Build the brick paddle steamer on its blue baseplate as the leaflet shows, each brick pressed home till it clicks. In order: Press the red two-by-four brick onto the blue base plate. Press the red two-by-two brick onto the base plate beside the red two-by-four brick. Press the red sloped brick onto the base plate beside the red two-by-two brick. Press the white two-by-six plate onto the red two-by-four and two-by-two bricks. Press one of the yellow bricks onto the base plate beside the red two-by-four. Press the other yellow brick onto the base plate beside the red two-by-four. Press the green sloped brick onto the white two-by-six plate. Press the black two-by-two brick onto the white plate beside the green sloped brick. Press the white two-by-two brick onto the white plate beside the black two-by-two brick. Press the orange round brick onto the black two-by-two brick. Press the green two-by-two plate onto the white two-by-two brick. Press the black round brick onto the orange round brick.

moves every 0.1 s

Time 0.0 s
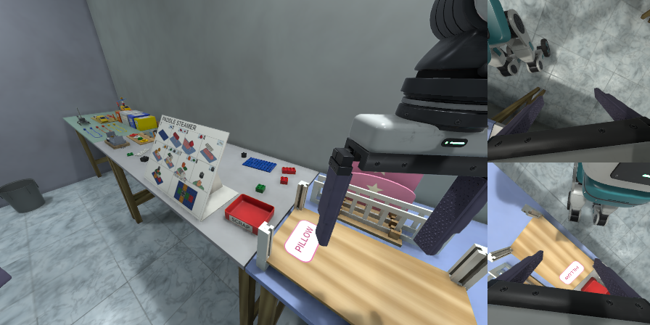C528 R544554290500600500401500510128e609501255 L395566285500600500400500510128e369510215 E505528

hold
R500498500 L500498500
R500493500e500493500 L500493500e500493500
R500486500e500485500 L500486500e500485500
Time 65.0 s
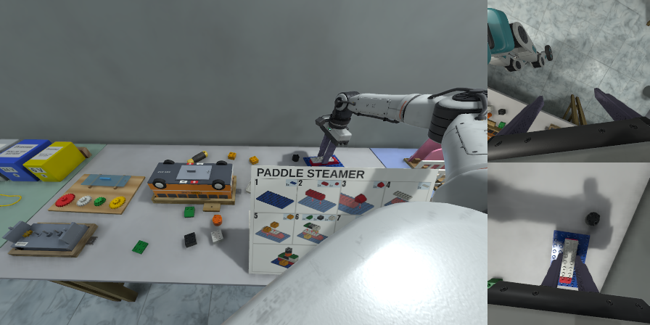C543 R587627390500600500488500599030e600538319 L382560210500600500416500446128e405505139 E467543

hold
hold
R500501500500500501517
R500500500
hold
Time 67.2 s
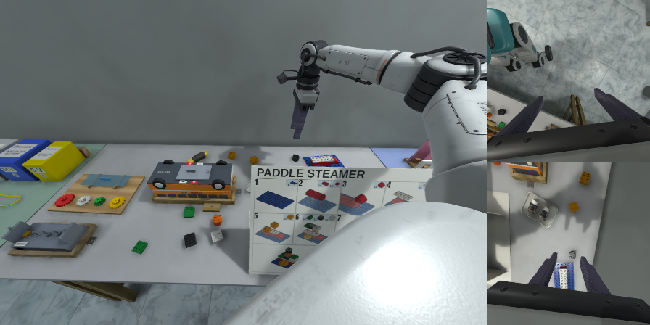C543 R549593392501600500507500600057e587526327 L382560210500600500416500446128e405504139 E467543

R492496500
hold
R500500500
hold
B500500501
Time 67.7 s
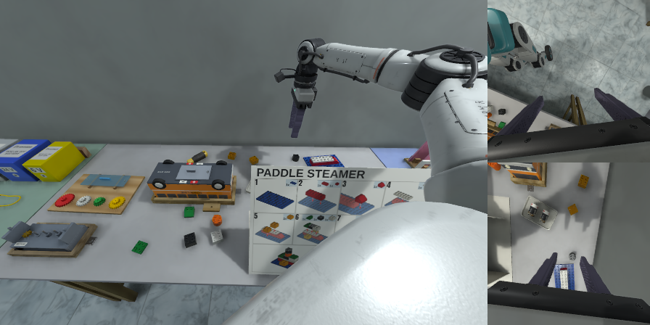C543 R548592392501600500508500600057e585525327 L382560210500600500416500446128e405504139 E467543

B497500507
B492500519
B487500533
R499499499 L500500498 B483499546
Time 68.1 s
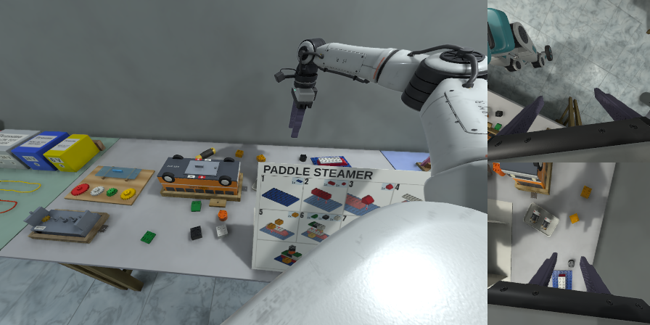C543 R548592392500600500508500600057e587525326 L382560210500600500416500446128e403504142 E467543

R498499500 L500500498 B479499556
B476499564
B474498570
R500500500 L500500499 B473498572
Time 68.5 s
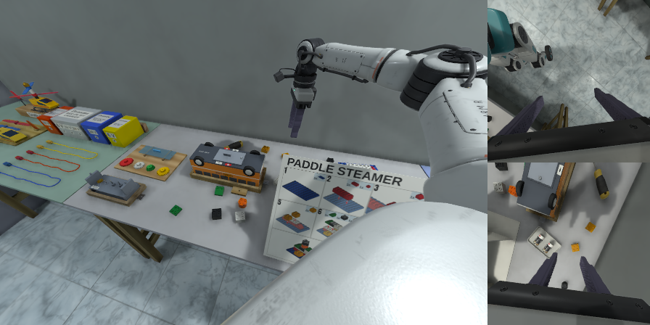C543 R547592392501600500508500600057e587525327 L382560210500600500416500446128e403505143 E467543

B473498572
R500500500 B474498569
B476498563
B479499555
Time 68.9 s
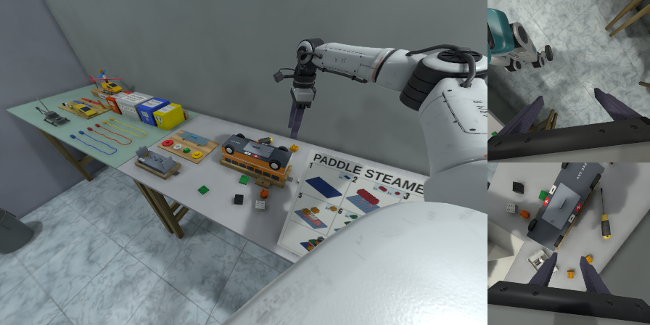C543 R547592393501600500508500600057e586525327 L382560210500600501416500446128e403505142 E467543

B483500545
R501501500 L500500501 B488500533
B493500519
R502501501 L500500502 B500500507
